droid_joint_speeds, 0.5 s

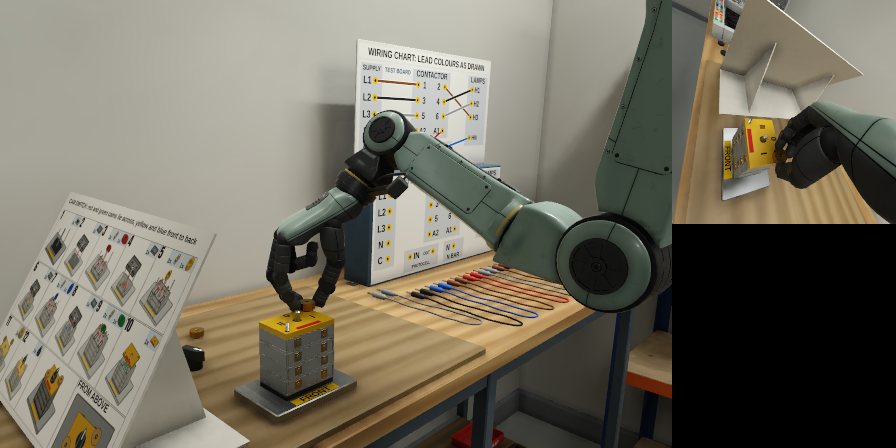R joints -20 5 111 29 -91 -46, 465 260 141, -1 0 -100, 28 96 0, 15, tips 14 40 147, 31 76 149, 7 72 148, -13 49 73. Torso joints 796. Base. Camera -263 517 399, 91 -37 -19, -38 -93 2

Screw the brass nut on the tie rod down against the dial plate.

[-0.37, -0.22, 0.25, -0.92, 0.36, 1.44, 1.00, 0.004, 0.001, 0.000, 0.000, 0.000, 0.000, 0.000, 0.000, 0.000, 0.000, 0.004, -0.008, 0.000, 0.000, 0.000, 0.000]
